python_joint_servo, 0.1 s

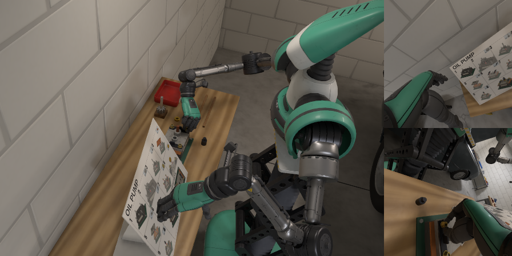R joints 35 46 -44 99 93 -80 -101, 406 -132 87, 25 20 -95, -62 78 0, 0, tips 12 37 123, 16 57 124, 7 44 63, -10 42 56, -22 41 51. L joints 2 57 41 118 66 -101 4, 374 465 342, 0 0 -100, -100 0 0, 96, tips 15 12 123, 21 -106 124, 4 -106 125, -13 -107 122, -28 -104 102. Torso joints 369. Base. Camera 390 1023 1132, 0 -74 -67, -99 -9 11
right.servo_j([0.609, 0.807, -0.774, 1.726, 1.631, -1.389, -1.759])
right.gripper.move(0.000)
right.move_thumb(0.012, 0.037, 0.123)
right.move_index(0.016, 0.057, 0.124)
right.move_middle(0.007, 0.044, 0.063)
right.move_ring(-0.010, 0.042, 0.056)
right.move_little(-0.022, 0.041, 0.051)
left.servo_j([0.031, 0.990, 0.717, 2.054, 1.157, -1.767, 0.069])
left.gripper.move(0.096)
left.move_thumb(0.015, 0.012, 0.123)
left.move_index(0.021, -0.106, 0.124)
left.move_middle(0.004, -0.106, 0.125)
left.move_ring(-0.013, -0.107, 0.122)
left.move_little(-0.028, -0.104, 0.102)
torso.move(0.369)
base.move(0.000, 0.000, 0.000)

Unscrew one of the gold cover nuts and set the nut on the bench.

right.servo_j([0.642, 0.782, -0.794, 1.686, 1.648, -1.468, -1.851])
right.move_index(0.016, 0.058, 0.123)
right.move_middle(0.007, 0.044, 0.065)
right.move_ring(-0.010, 0.041, 0.058)
right.move_little(-0.022, 0.040, 0.052)
left.servo_j([0.029, 0.988, 0.723, 2.059, 1.158, -1.772, 0.070])
